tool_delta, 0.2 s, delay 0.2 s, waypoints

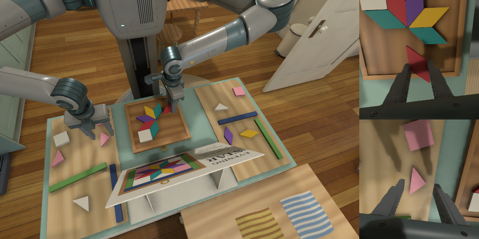R -281 645 298, 1 100 0, 96 -1 27, 62. L -1 636 441, 1 100 1, -40 -1 91, 36. Base. Camera 701, 5 86 51, 100 -5 0

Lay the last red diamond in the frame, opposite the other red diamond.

R502497504499500499500 L529498516501500512490 B500500500
